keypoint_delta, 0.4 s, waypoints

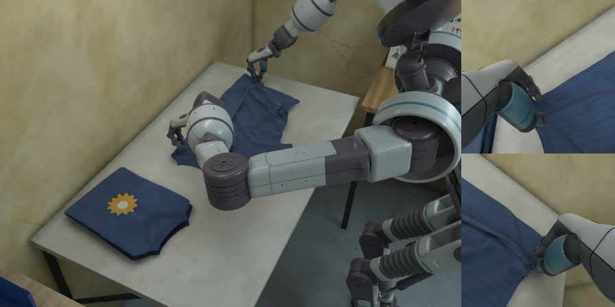R 110 1157 1849, 0 100 0, -92 0 38, 0, tips 19 49 154, 30 63 155, 7 63 154. L -177 1123 1339, 0 100 0, 89 0 -46, 26, tips 21 -35 153, 30 -81 154, 6 -81 154. Base. Camera 1989, -1 66 75, 100 1 0

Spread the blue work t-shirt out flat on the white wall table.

R500500501498501499498500499t506533486i498478490m500492496 L482520498496500503504500497t500500500i500499500m500500500 B500500500
